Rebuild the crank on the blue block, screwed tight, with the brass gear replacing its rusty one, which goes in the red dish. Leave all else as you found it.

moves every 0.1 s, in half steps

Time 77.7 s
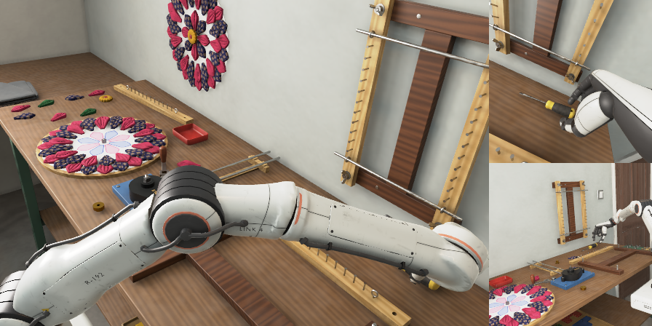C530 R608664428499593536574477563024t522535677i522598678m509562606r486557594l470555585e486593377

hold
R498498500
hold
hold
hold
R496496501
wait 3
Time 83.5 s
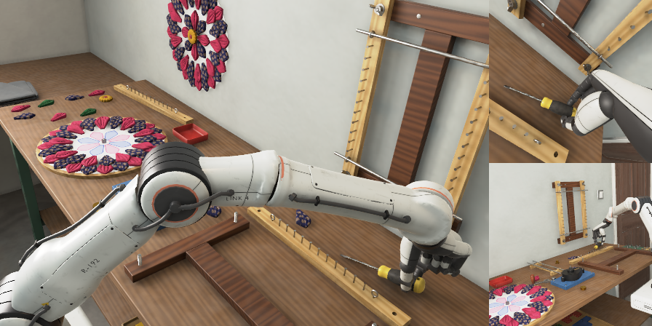C530 R602668425500600500572500569015t522540676i522590678m509563591r486560581l469559574e480587384

R513444484m500499504r500499503l501499503
R515444480m500500504r500499503l501499503
R515442478t500502499
R515442478m500500503r500499502l501499502
R513442482t501502500i500497500
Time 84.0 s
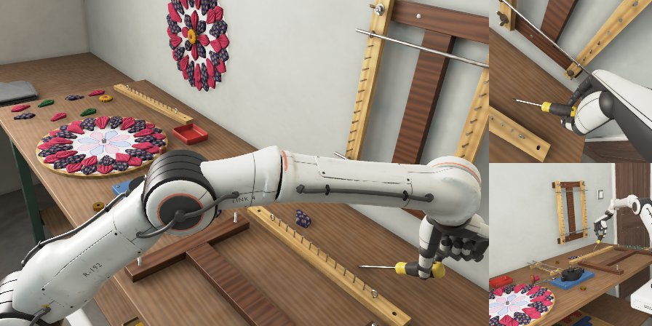C530 R606653419500600500572500569015t522540676i522590678m509562596r486559586l470557578e483590382

R510444485t501503500m500500502r500500501
R503446492m500500502r500500501l500500501
R493454503
R484464514
R476472523500498500500
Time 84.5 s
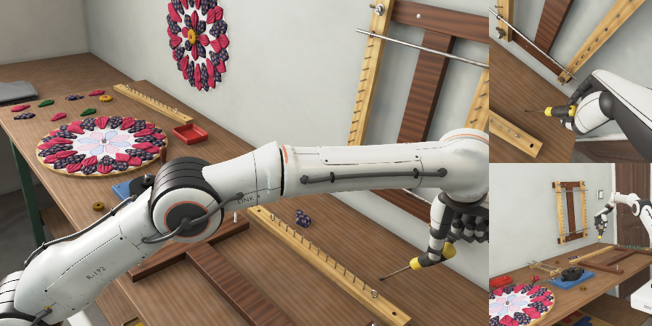C530 R607640419500600500572500569015t522540677i521591678m509562598r486558587l469556579e485591382

R474478526
R471482528
R471484528
R471488528
R471490528500500502500
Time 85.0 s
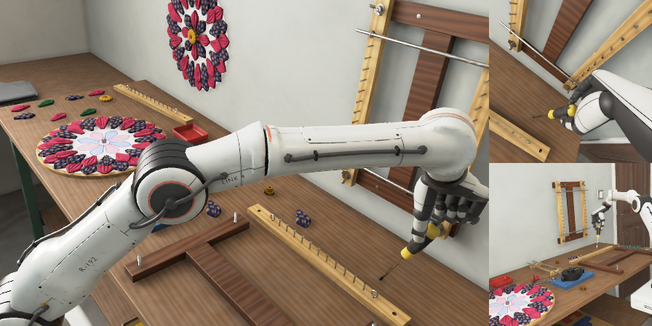C530 R600636426500600500572500570015t522540677i521591678m509562598r486558587l469556579e478585384

R472490526
R474492524
R474494526
R474496524
R474498524
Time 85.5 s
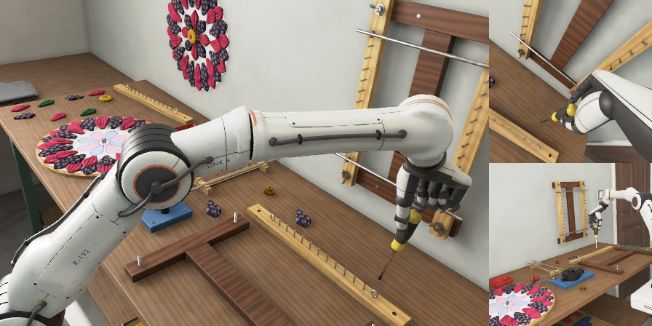C530 R594634433499600499572501570015t522540677i521591678m509562598r486558587l469556579e473581386

R476500523
R481498517
R488498510
R493498505
hold
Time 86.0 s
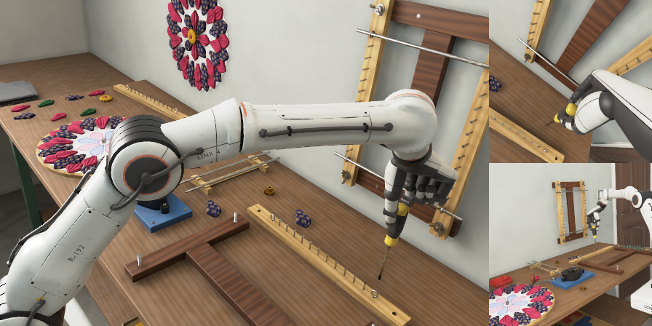C530 R589634438499600499572501570015t522540677i521591678m509562598r486558587l469556579e470578387

hold
Rt501504499i501495499m500500501r500499501l501500501
Rt501510498i501490498m500501500r500499500l501500500
Rt501515496i502485496m500501497r500501497l501501498
Rt502517496i503483495m500500496r500501496l501501497
Rt502518495i503482494m500500496r500501496l501501497
Rm500500496r499501496l500501497
Ri502483495m500500496r499501496l500501497
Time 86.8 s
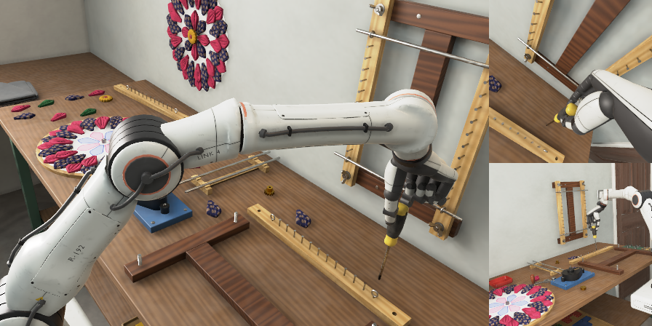C530 R589634438499600499572501570013t523542677i522589678m510562594r486559584l470558576e470578387

Rm500501496l500501497
R498494500r500502498l500501498
R496474499
R492454501
R472450508t501520495i503481494m499501499r500501499
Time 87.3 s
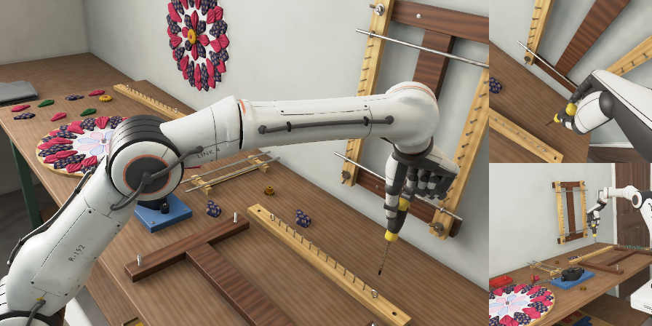C530 R589630438499600500572501570013t523542677i522589678m510563590r486561580l469559573e469578387

R455460515t501518495i502483495
R445470518500498498500t502520494i503481494
R443474518t502523493i504477493
R441478517502498500500t502527492i504474491
R443480518t503530490i505470489
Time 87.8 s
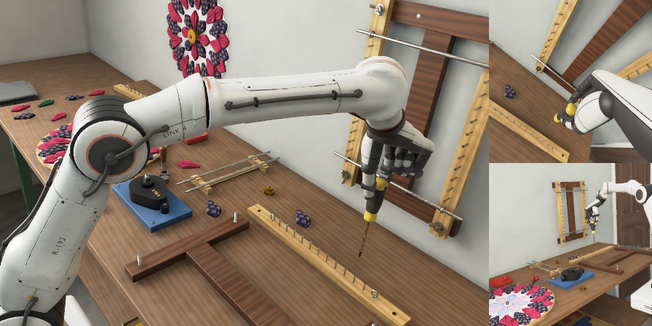C530 R575622443501600500571499571013t523542677i522589678m509564589r486561579l469559572e457570386

R443482518t503534488i506467487
R442484520t504537486i507464485
R440488519502498500500
R438490519
R439492517
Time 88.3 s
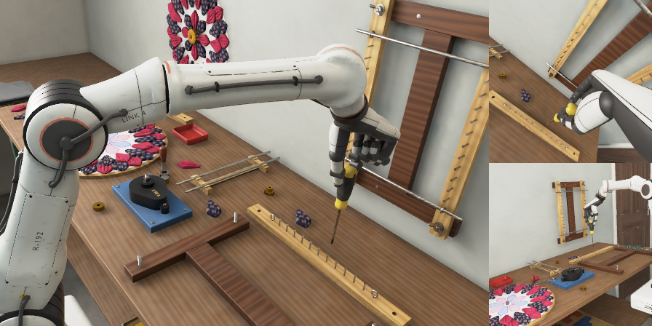C530 R560619448501600502570498571013t524543676i522589678m509564589r486561579l469559572e443565384

R438492519500498502500
R438490519
R438490519502498500500
R441492517502498500500
R443492518
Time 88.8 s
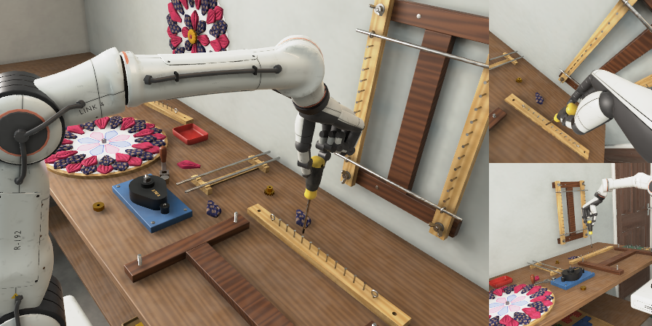C530 R544617453501600502569497572013t524543676i522589678m509564589r486561579l469559572e430562381

R443490518
R441490517502498502500
R441492517
R440492519500498500500
R440492519500498500500
